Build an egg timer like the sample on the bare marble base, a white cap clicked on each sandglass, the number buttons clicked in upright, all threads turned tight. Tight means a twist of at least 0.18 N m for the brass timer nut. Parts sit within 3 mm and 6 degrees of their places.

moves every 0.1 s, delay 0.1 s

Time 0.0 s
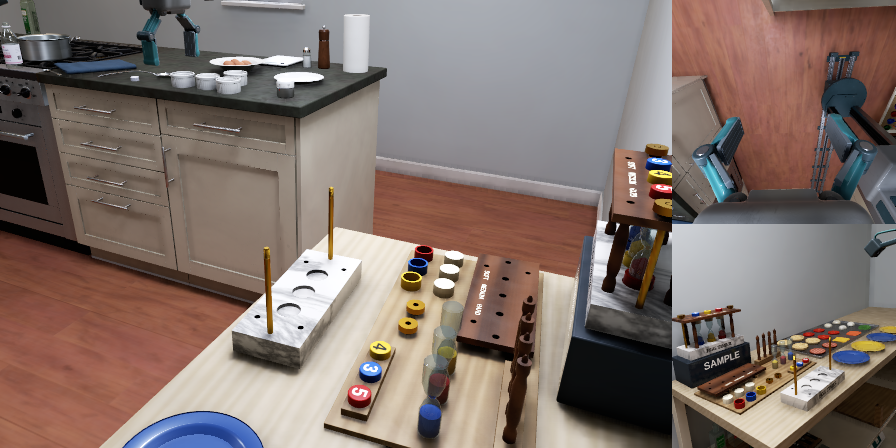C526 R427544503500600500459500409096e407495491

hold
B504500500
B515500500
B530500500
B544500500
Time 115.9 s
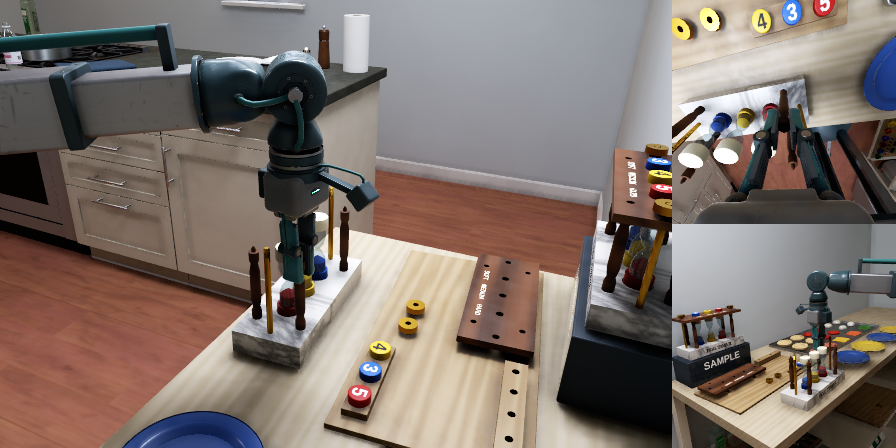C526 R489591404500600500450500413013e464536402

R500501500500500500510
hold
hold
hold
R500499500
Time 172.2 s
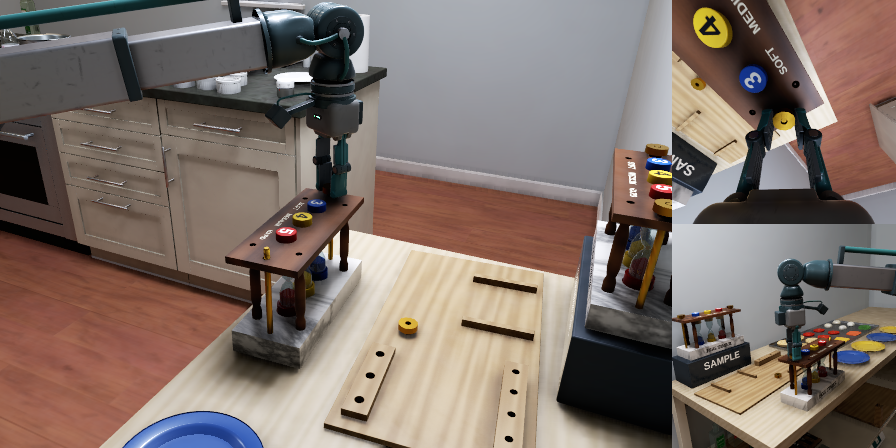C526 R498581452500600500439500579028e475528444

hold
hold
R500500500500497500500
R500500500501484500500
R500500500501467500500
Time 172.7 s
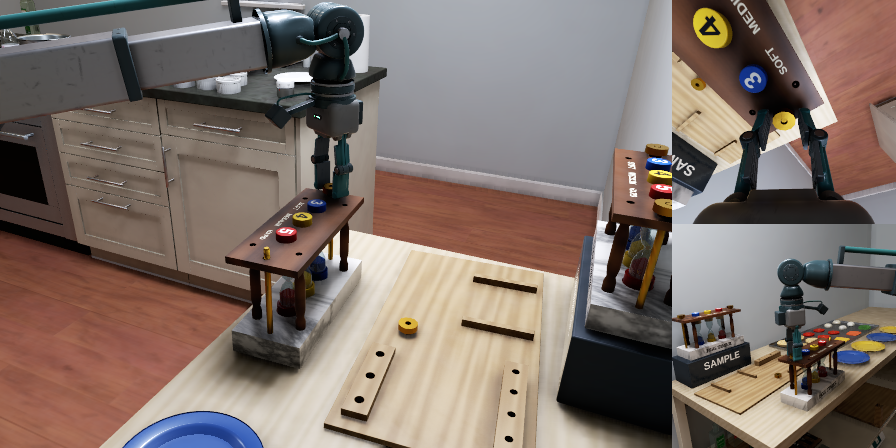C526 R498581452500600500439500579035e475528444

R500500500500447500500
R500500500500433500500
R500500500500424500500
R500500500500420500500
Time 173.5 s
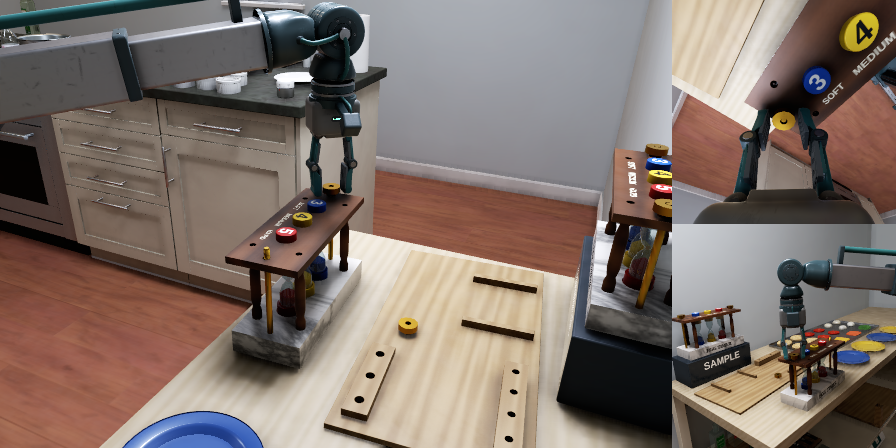C526 R498581452499600501409500458035e475528444

R500500500500418499500
R500500500500418499500
R500500500500418500500
R500500500500419500500
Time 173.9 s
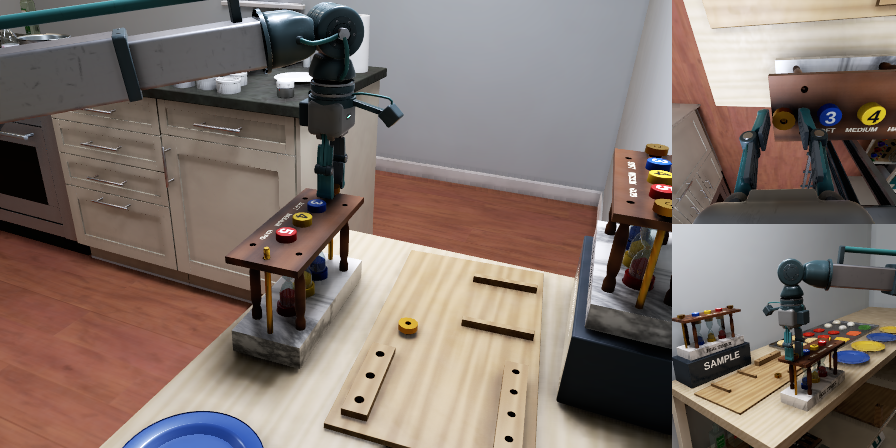C526 R498581452500600500476500403035e475528444

R500500500500419500500
R500500500500419500500
R500500500501418500500
R500500500501418500500
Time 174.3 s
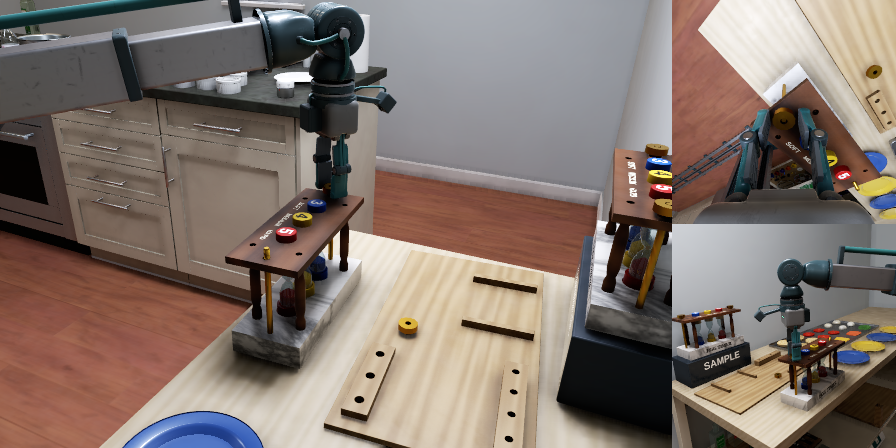C526 R498581452499600500561500420035e475528444

R500500500501418500500
R500500500500418499500
R500500500500418499500
R500500500500418499500
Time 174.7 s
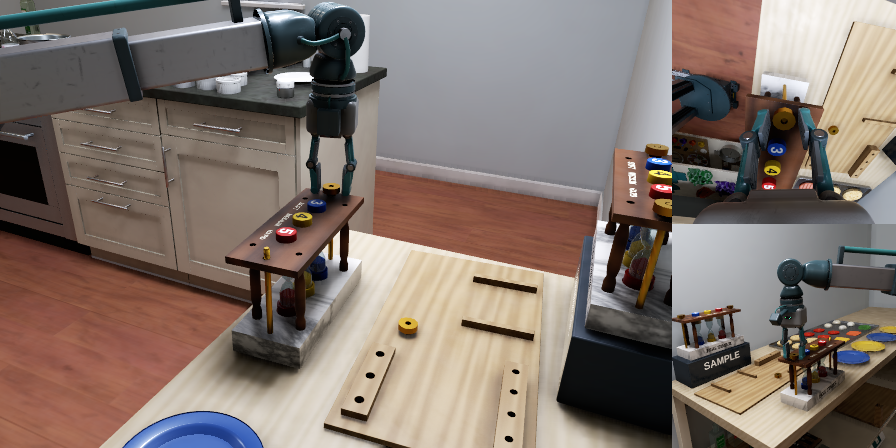C526 R498581452499600501600501498035e475528444

R500500500500419500500
R500500500500420500500
R500500500501427500500
R500500500501438500481
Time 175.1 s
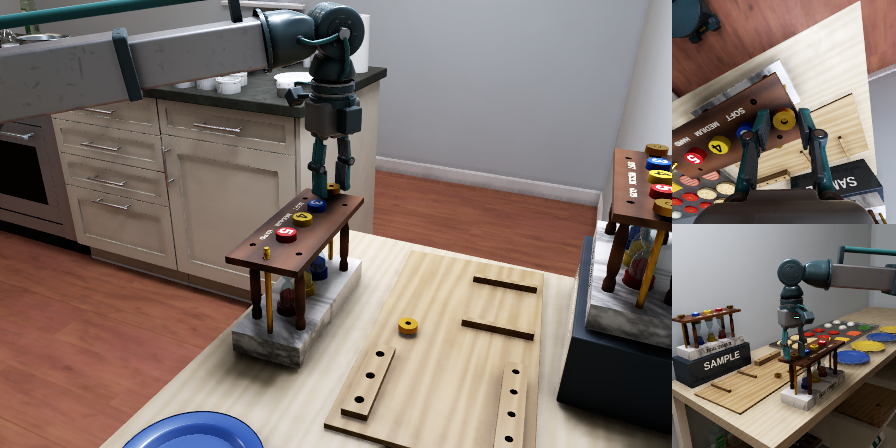C526 R498581452499600500565500576035e475528444

R500500500501458500500
R500500500500477500500
hold
hold
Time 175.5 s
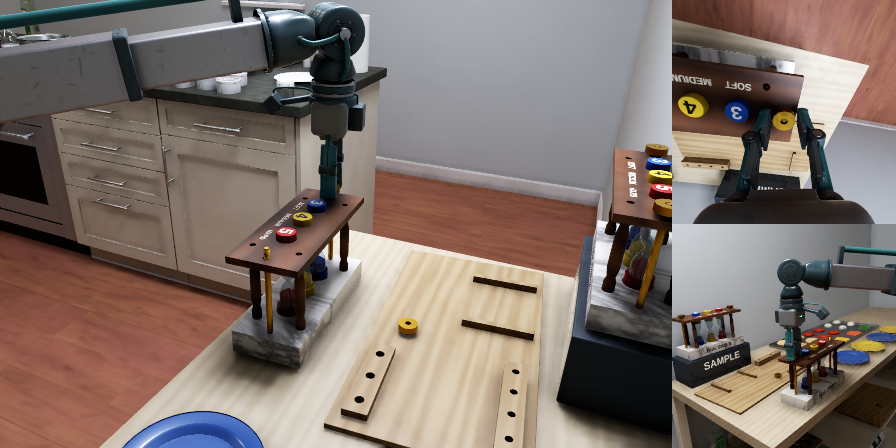C526 R498581452499600501515500599027e475528444

hold
R500500500500503500500
R500500500500516500500
R500500500500533500500
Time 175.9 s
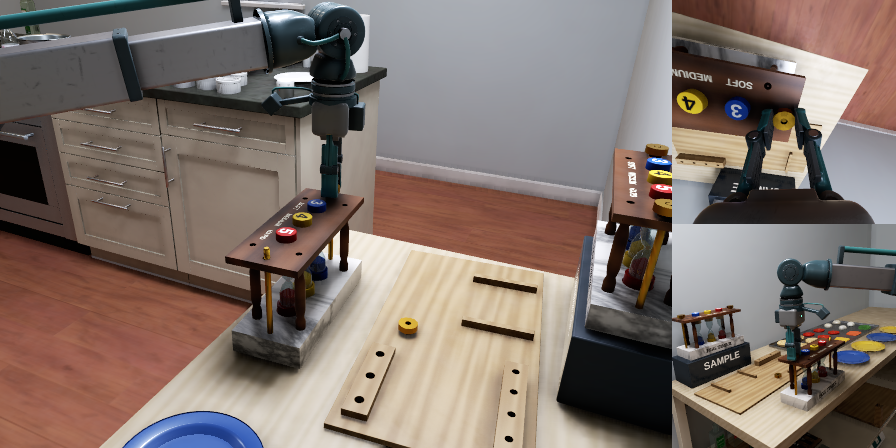C526 R498581452499600500513500599025e475528444

R500500500499553500500
R500500500499567500500
R500500500499576500500
R500500500499580501500
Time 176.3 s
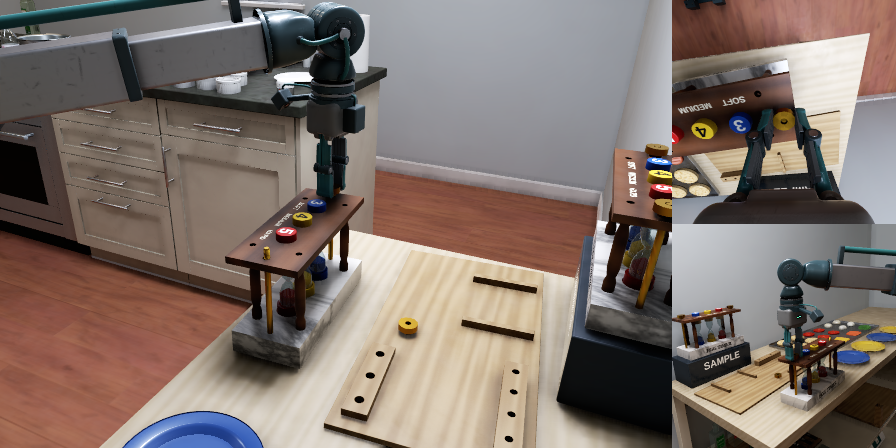C526 R498581452499600501557500582025e475528444

R500500500499581501500
R500500500499581501500
R500500500499582501500
R499500500500582501500
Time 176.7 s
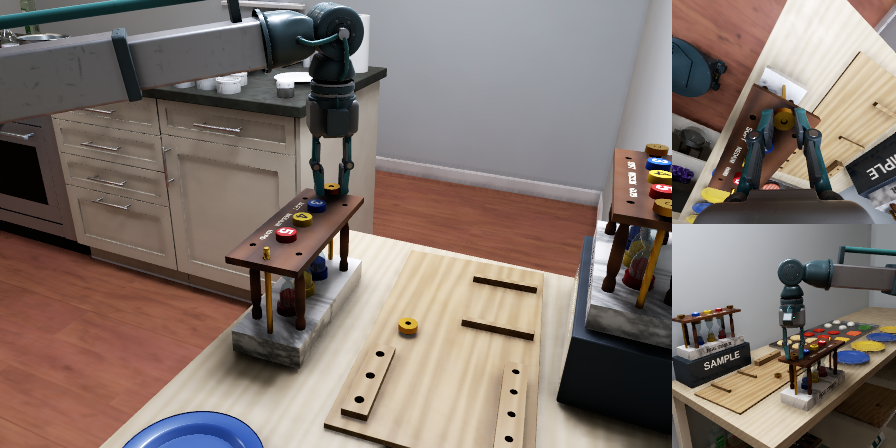C526 R498581452500600500600500509025e475528444

R499500500500582501500
R499500500500582501500
R499500500500582501500
R499500500500582501500
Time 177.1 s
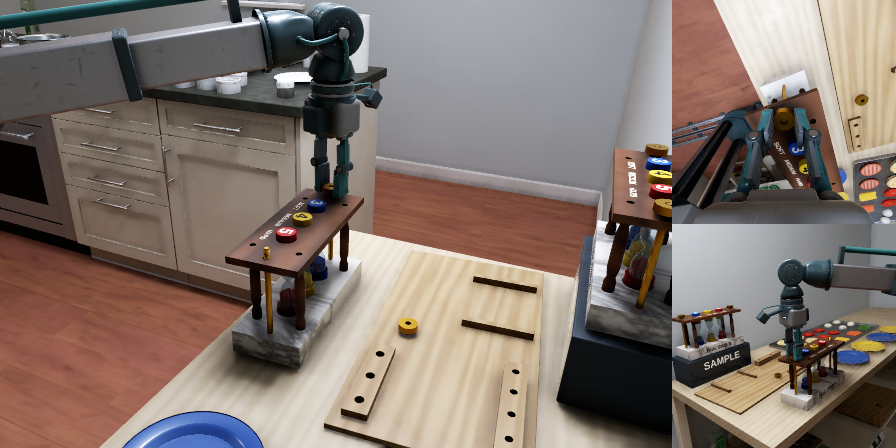C526 R498581452500600500569500428025e475528444

R499500500500581501500
R499500500500581501500
R499500500500582501500
R499500500500582501500
